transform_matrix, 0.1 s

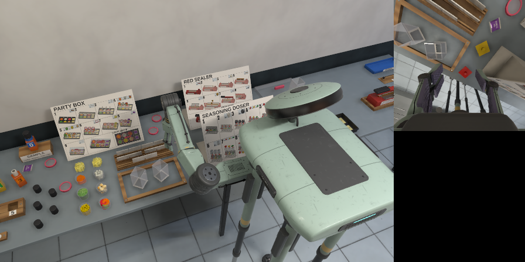R 492 348 998, -2 -2 -100, 49 -87 1, 70. Base. Camera -470 604 2107, 65 -25 -72, -36 -93 0
matrix: 0.870 0.492 -0.024 0.492 0.492 -0.871 -0.022 0.348 -0.032 0.007 -0.999 0.998; gripper: 0.070
base: 0.000 0.000 0.000

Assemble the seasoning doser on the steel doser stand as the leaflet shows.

matrix: 0.824 0.566 -0.015 0.485 0.566 -0.824 -0.012 0.404 -0.019 0.001 -1.000 0.988
